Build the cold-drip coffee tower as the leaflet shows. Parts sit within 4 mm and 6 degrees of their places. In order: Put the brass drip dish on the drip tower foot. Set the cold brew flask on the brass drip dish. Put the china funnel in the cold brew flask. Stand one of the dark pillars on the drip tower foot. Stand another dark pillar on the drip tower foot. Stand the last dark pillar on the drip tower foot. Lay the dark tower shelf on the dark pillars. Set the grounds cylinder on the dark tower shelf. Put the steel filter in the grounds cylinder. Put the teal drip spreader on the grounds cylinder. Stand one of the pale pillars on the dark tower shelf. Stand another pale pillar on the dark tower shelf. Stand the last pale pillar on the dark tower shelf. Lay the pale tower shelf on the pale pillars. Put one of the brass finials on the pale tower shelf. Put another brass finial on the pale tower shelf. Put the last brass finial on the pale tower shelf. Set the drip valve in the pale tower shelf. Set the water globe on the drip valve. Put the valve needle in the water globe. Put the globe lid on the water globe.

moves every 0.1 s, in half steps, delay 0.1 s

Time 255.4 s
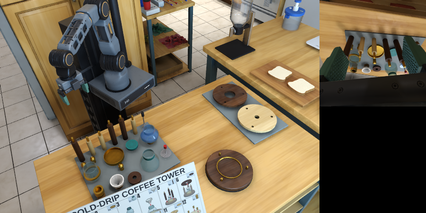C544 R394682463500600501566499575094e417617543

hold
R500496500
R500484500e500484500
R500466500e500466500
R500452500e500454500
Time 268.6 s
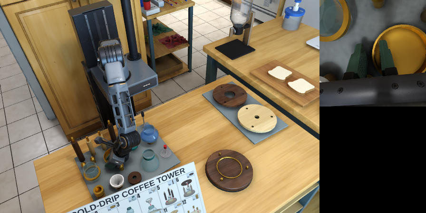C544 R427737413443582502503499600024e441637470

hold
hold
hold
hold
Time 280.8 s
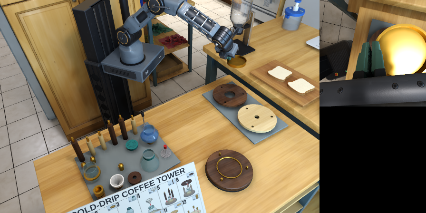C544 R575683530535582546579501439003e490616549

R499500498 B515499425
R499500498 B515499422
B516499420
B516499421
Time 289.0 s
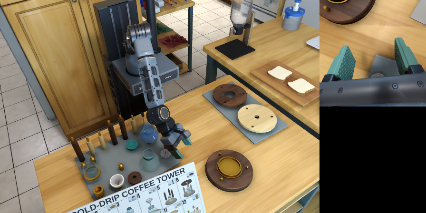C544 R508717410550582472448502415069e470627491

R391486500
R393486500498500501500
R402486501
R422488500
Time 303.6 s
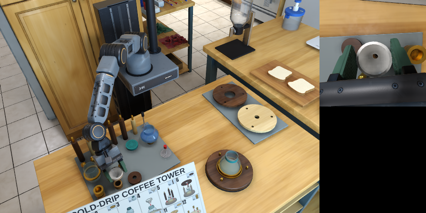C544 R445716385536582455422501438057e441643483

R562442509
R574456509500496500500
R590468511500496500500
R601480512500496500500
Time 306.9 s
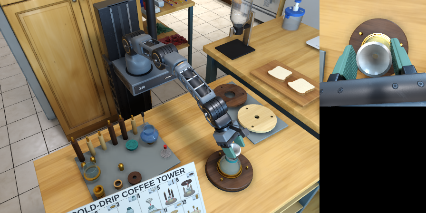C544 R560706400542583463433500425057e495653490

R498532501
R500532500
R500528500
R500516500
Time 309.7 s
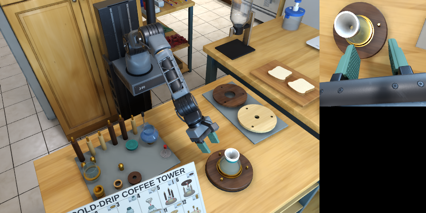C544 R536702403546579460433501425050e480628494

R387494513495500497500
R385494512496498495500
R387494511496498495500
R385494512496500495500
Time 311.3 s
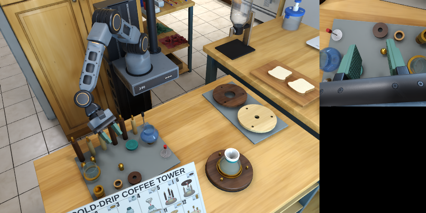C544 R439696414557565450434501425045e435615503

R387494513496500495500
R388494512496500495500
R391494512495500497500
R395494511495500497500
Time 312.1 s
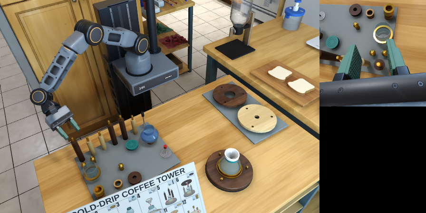C544 R397693419562558446434501425045e414627504

hold
hold
R502524499
R502550499
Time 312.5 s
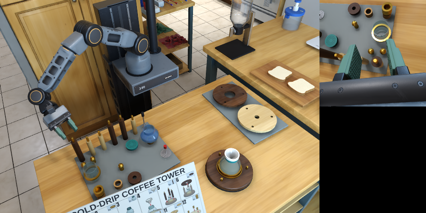C544 R396693419562558446434501425045e413627504

R503572500
R503578500
R503566500
R500544500
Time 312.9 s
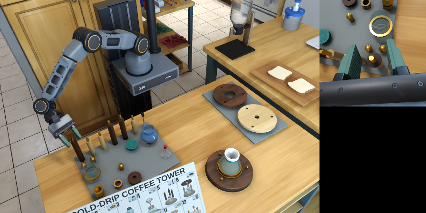C544 R397708419562558446434501425045e411633501

R500522500
R500508500
hold
R500500500500500500460
R500500500500500500460
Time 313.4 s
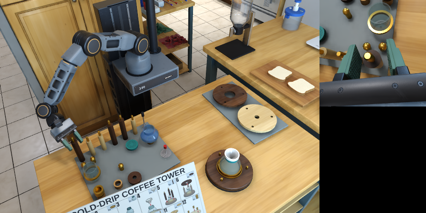C544 R397712419562558446434501425045e410637500

R500500500500500500460
hold
R500500500500500500460
R500498500500500500466
hold
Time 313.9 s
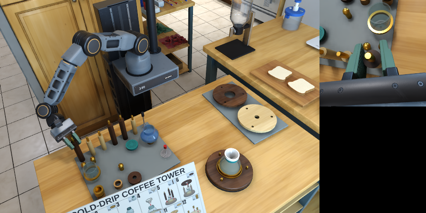C544 R397712419562558446434501425025e410637500

hold
R500500500
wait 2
R500476500
R500448500
R506422501
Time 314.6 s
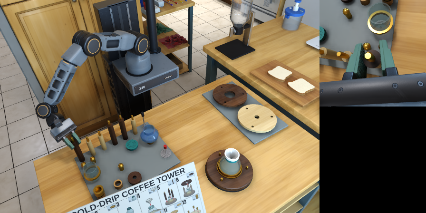C544 R397712419562558446434501425025e410636500

R514412499
R526410497
R535418495
R547430495
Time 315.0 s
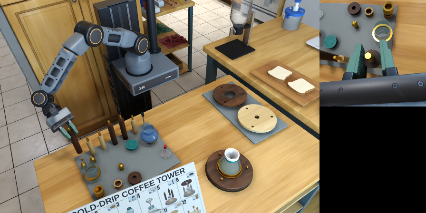C544 R399694418562558446434501425025e415626504

R556440493
R569452492
R578462490
R589472489
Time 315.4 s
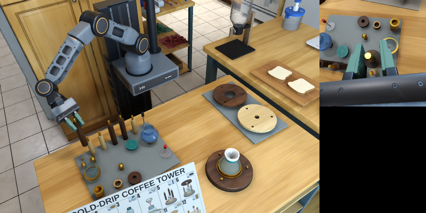C544 R411681417562558446434501425025e423617507

R599480488
R609488488
R612494488
R613496487
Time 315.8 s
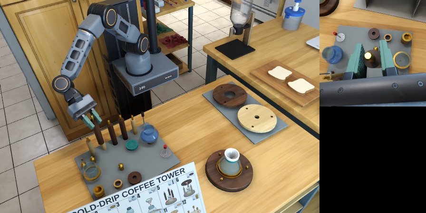C544 R428677415562558446434501425025e433610509

R615494488
R615494488
R613494487
R612496488
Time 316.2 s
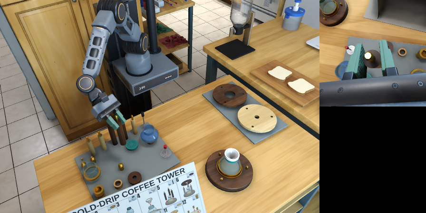C544 R451676412562558447434501425025e443607510

R612494488
R612494488
R612494488
R612494488
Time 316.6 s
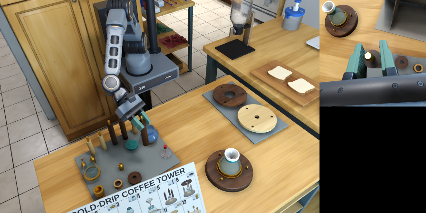C544 R478675409561558447434501425025e452606510

R615494488
R613494487
R613496487
R612494488
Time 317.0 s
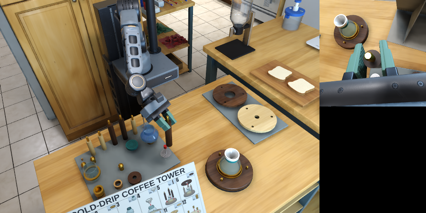C544 R501674406561558447434501425025e461607508

R613494489
R612494488
R613496487
R611494486
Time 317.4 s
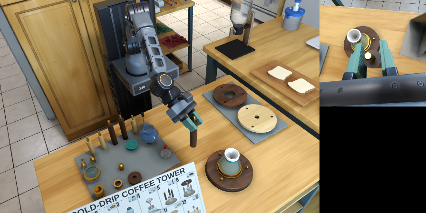C544 R525673404561558447434501425025e471612505

R615494488
R615494488
R611496486
R604502487
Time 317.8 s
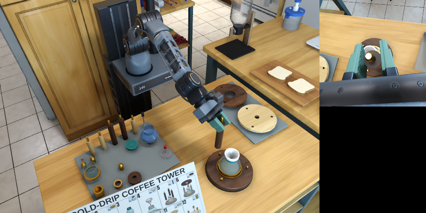C544 R548672401561559447434501425025e482620501

R598510489
R583524491
R570538491
R553556492
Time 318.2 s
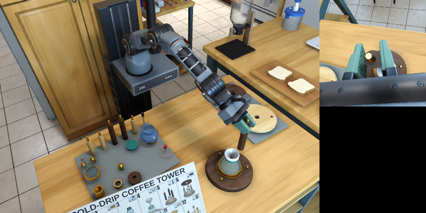C544 R569674399561558447434501425025e493635496

R540570495
R525582495
R513588497
R504580499
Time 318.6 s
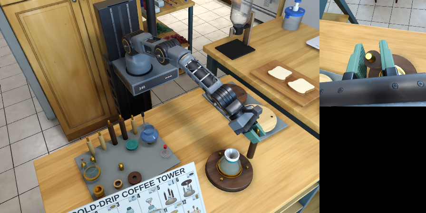C544 R578688398561558447434501425025e499650493

R500558500
R498530501
hold
hold
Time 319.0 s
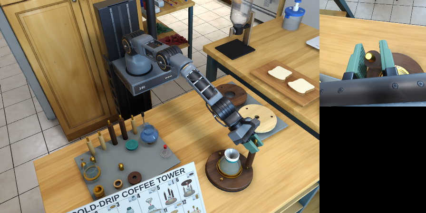C544 R579701398561558447434501425025e500657492

hold
hold
hold
R498510501
R498520501498500501500
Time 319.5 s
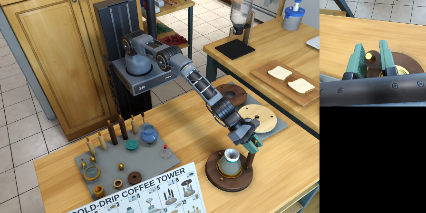C544 R578701398561558447434501425025e500656492

R498524501
R501522502
R500522500
R500524500
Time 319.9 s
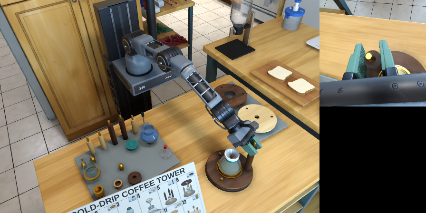C544 R578705398561558446434500425025e500658492

R499514498
hold
hold
R500500500
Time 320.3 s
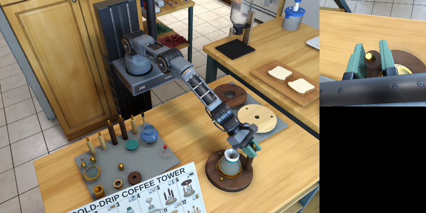C544 R578708398561558446434500425025e500660492

R500500500499500498514
hold
hold
hold
hold
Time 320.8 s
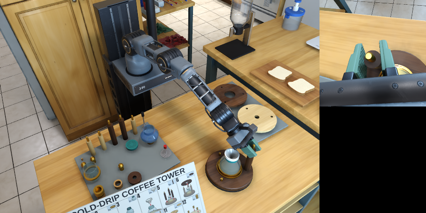C544 R578708398561558446434501425025e500659492

hold
hold
hold
R500476500
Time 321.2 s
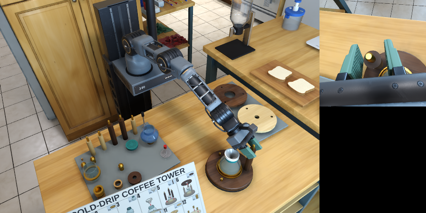C544 R578708398561558446434500425039e500659492

R500446500
R500414500
R494406502
R471420509500502500500
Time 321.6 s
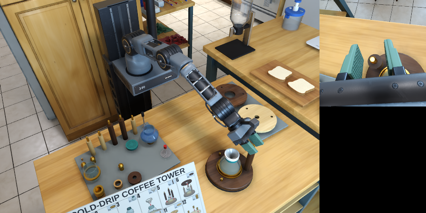C544 R578699398561558446434500425039e499654493

R441450520
R415478532501504502500
R398498537501504502500
R393508540501504502500
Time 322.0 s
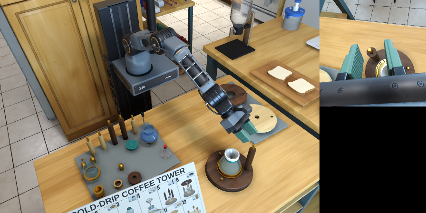C544 R571687401561557445433500426039e493634497

R390510539503504503500
R388510541503504503500
R392510542501504502500
R391510541501504502500
